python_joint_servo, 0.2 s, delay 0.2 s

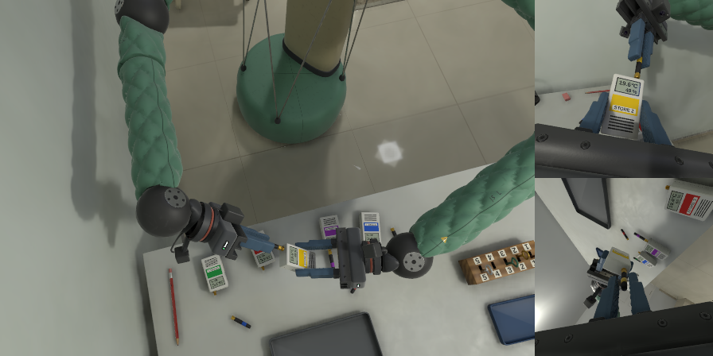R joints 65 -16 -58 54 93 -76 -118, 763 485 208, -39 71 -59, -27 -70 -66, 16. L joints 32 85 -55 98 5 36 -128, 735 559 163, 65 -74 -17, -75 -61 -24, 44. Torso joints 648. Camera 845 559 923, -25 -21 -95, -65 76 0
right.servo_j([1.136, -0.272, -1.004, 0.940, 1.630, -1.327, -2.055])
right.gripper.move(0.016)
left.servo_j([0.566, 1.479, -0.952, 1.715, 0.092, 0.621, -2.228])
left.gripper.move(0.044)
torso.move(0.648)

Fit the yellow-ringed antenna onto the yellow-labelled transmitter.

right.servo_j([1.132, -0.275, -0.995, 0.939, 1.620, -1.331, -2.811])
left.servo_j([0.566, 1.479, -0.951, 1.715, 0.093, 0.622, -2.229])
left.gripper.move(0.034)
